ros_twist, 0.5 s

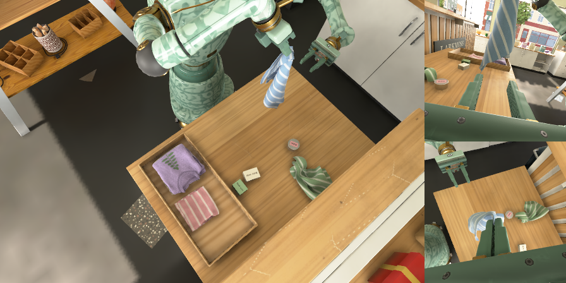R 549 -24 425, 38 42 -83, 93 -20 32, 2. L 544 190 182, 5 -100 -2, -100 -5 0, 41. Base. Camera 813 -491 1011, -28 20 -94, 61 79 -1

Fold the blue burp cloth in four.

right_twist: {linear: {x: 0.017, y: -0.011, z: -0.018}, angular: {x: 0.00, y: 0.00, z: -0.48}}
right_gripper: {position: 0.001}
left_twist: {linear: {x: -0.026, y: -0.049, z: -0.005}, angular: {x: 0.00, y: 0.00, z: 0.33}}
left_gripper: {position: 0.041}
cmd_vel: {linear: {x: 0.000, y: 0.000}, angular: {z: 0.000}}
